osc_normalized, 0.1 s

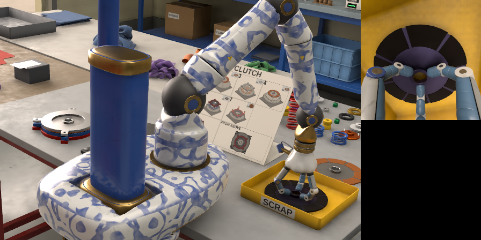R 380 -182 8, -1 1 -100, 72 -70 -2, 33, tips 0 -25 132, 19 11 131, -23 12 131. Base. Camera -975 -884 822, 70 61 -37, 67 -74 6

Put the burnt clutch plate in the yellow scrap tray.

[0.000, 0.000, 0.000, 0.000, 0.000, 0.000, 0.75, 0.000, 0.000, 0.000, 0.000, 0.000, 0.000, 0.000, 0.000, 0.000, 0.000, 0.000, 0.000]
